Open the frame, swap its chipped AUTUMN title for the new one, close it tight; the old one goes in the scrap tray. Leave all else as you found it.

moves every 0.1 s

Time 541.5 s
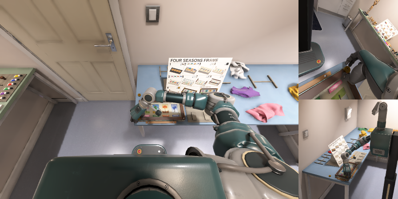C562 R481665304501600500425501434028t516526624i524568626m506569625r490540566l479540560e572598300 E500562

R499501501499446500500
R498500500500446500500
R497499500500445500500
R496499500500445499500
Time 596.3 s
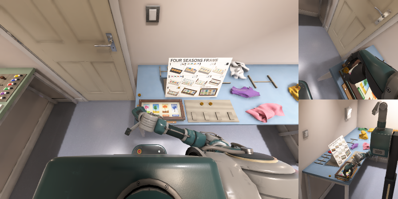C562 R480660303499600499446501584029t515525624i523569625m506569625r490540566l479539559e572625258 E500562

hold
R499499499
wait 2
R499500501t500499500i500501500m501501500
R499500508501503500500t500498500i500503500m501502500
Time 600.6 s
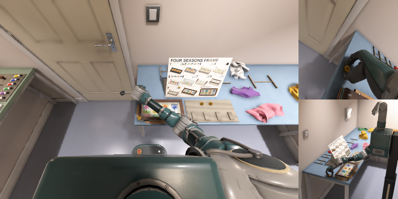C562 R478675356500600500500500600024t515527625i523564625m507567625r490540566l479539559e543624278 E500562

Rt500504500m500496500
Rt500501500i500499500m499500500
Rt501505498i500498499m499498499r500500499
R499499499t501510497i500496499m500496499r500500497l500500498
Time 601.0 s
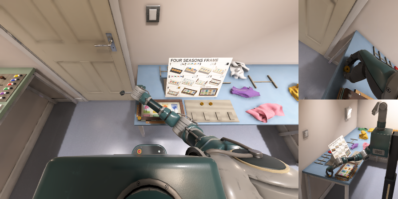C562 R478674356500600500500500600020t515529624i523563625m506565625r490540566l479539559e543624278 E500562

R499493499t501513496i499494498m500494498l501500497
R499484499t501507498i499496499m500496499r500500497
R500472499r500500497l501501497e504496507
R500465498r500500497e506494509
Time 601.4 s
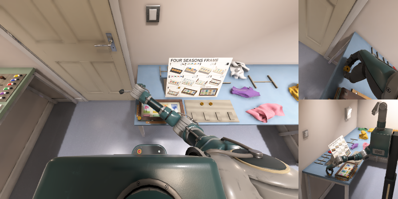C562 R478668356500600500500500600017t515531624i523562625m506564625r490540562l479539556e544624279 E500562

R500469496500494500500t500507498i500496499r500500497l500500498e509495507
R500480493500486500500t500507499r500500497l500500498e516496504
R500489492500475499500l500500498e526493506
R500494492500466499500r500501497l500501498
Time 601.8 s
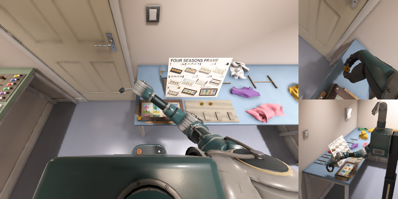C562 R478658354500600500479500598017t515531624i524562625m506564625r490540559l479540553e551622281 E500562

R501497492500462500500t501509498i499496499m500495498l500501498
R501497491500462500500t501510497i499495499
R501497490500462500500t501511497m500494498r500501499l500501499
R501498490499461500500
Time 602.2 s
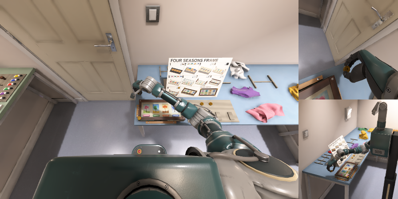C562 R479657350501600501430500571016t515531624i524561625m506564625r490541557l478541551e564614287 E500562

R501499491499461500500t501512497i499494498m500493498r499502499
R501499491500461500500
R501498491500462500500
R502498491499462500500
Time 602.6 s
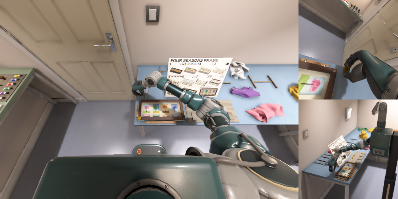C562 R480657346501600501402500521016t515531624i524561625m507564625r490543556l478542551e569606294 E500562

R501498492499461500500t501510497i499495499m499494498
R500498492500461499500t501509497i499496499m499495498
R500498491500461499500t501508498
R501498491499461499500
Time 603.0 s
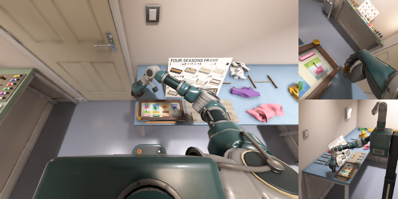C562 R480656343500600501404501470016t515531624i524561625m506564625r490543556l478542551e562601301 E500562

R501498491499462499500t501510498
R500498492499462499500t501511497m500494498
R500498492500464499500
R500498493500467499500t501510497m500495498
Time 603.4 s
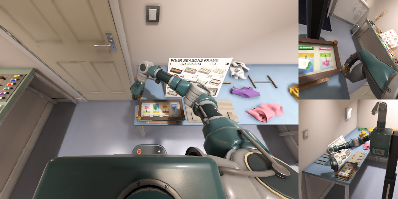C562 R481655339500600501441501419016t515531624i523561625m506564625r490543556l478542551e552596308 E500562

R500499494500475499500t500508498
R499499496500484500500i500496499m500496498
R500500497500492500500t500506498i500497499
R500499499500497499500t500505499i500498499m500497499r500500501l500500501
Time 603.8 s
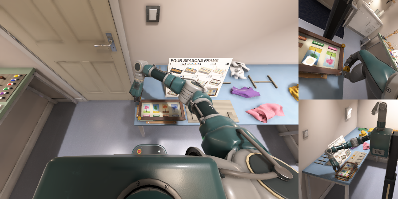C562 R482655338500600501465500406017t515531624i524561625m506564625r490543556l478542551e546594310 E500562

Rr500499502
Rt501508498i499497499m500496499
Rt501509497r500501500
Rt501510497i499496499m500495498r500501499l501500499
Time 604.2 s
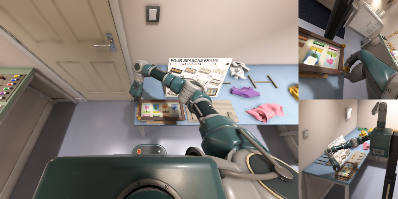C562 R482655338500600500466501406017t515531624i524561625m506564625r490542558l478542552e546594310 E500562

hold
Rt500508498r500500499
R499501499
R500505500
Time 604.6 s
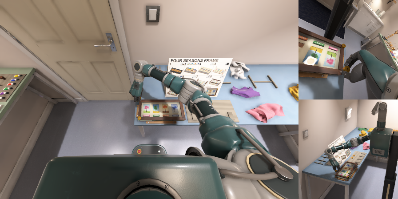C562 R482655338500600500465501406016t515531624i524561625m506564625r490543556l478542551e545594310 E500562

R501509502499500500500
R500511501
R499511500
R499511499
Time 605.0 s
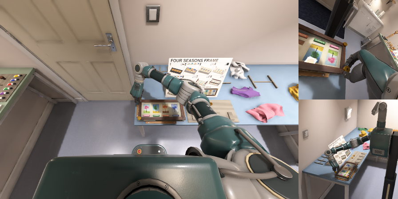C562 R482659339500600499465499406016t515531624i524561625m506564625r490543556l478542551e543595309 E500562

R500510499
R500508498
R499506499
R499505499
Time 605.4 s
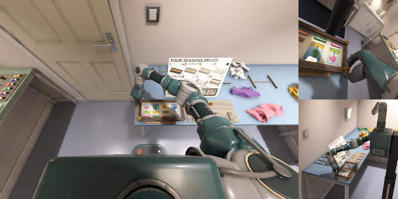C562 R482663339500600499465500406016t515531624i523561625m506563625r490543556l478542551e542596309 E500562

R499504499
Rt501510497
Rt501512497m500495498
Rt501513497i499495499m500494498
hold
R499500499
Rt501513496
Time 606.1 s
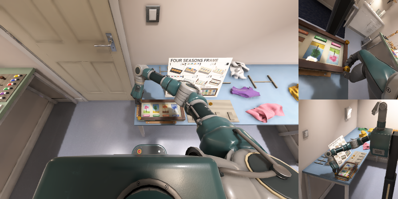C562 R482664339500600499465500406016t515531624i523561625m507563625r490543556l478542551e541596309 E500562

Rt501512497
Rt500510498i500496499m499495499
Rt500509498i500497499m499496499
Rt500509498
Rt500507498i499498499m500497499
Rt500505498i500499499m500498499r500500501l500500501
Rt500504499r500499502l500499502
Rt500506499r500499503l501499503
Rt500510498i499496500m500496499
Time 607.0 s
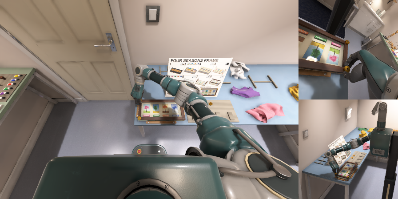C562 R482664339500600499465500406017t515530625i524561625m506563625r490542559l479541553e541596309 E500562

Rt501514496i499495499m500494498r500501500l501500500
Rr500501498l500501498
R499500498t500512496
Rt500510497i499496499m500495498r500501498
Rl500500499
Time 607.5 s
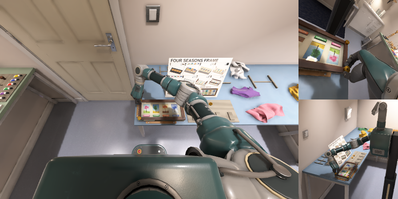C562 R482664339500600500465500406016t515530624i524560625m506563624r490543557l478541552e542596308 E500562

Rt500513497i499496499r500500499
Rt500514496m500494498
hold
Rt500512497m500495499
Rt500511497
Rt500512497
R499501499500503500500t501515495i499495498m499494497
R498501499500509500500
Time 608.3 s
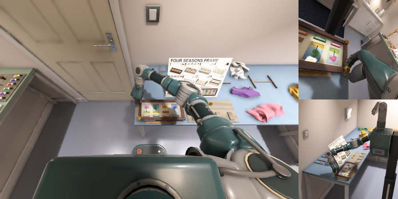C562 R482664339500600499462500407016t515531624i524560625m506563625r490543556l478541551e542597308 E500562

R498501499501519500500t501514496m500494498
R498501498501529501500t501519494i499493498m500492497
R499501498500540501500t502525491i498490497m500489496
R499500497500547501500t502526490
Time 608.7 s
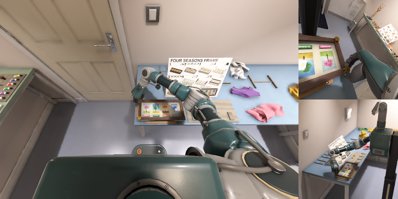C562 R482664339500600500423500436015t515531624i524559625m506563625r490543556l478541551e553601303 E500562

R498500497500550500500t502525491e541515474
R498500497500551501500t503524492
R497500497500551501500t503522493i499492497m499490496
R497500497500550501500t503518495i499495499m499492497r500501499
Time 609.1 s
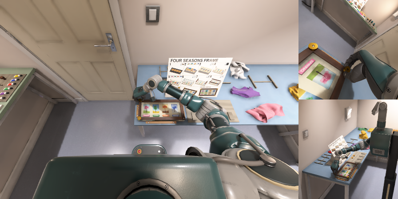C562 R481664338501600500400501506015t513531624i524559625m506563625r490543556l478541551e568608292 E500562

R497500497500549501500t504515496i499496499m500493497
R497500498500549501500t504511497i499498499m500495498
R497499498500550501500t504508498i500499499m500495498
R496499498501551500500t503506499m500496499r500499500
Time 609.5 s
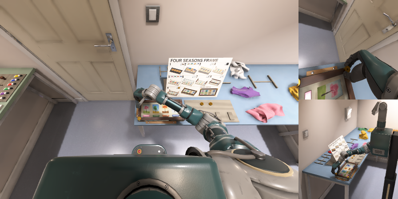C562 R481664338500600499429501571016t514531624i524561625m506564625r490544556l478541551e569617279 E500562

R497499500501551500500t503508498i500497499m500494498r500499501
R497499500501552500500t503513496i499495498m500492497
R498499501500552500500t503515496i499495499
R498499501500551500500t503516495i499494498m499491496r499501499
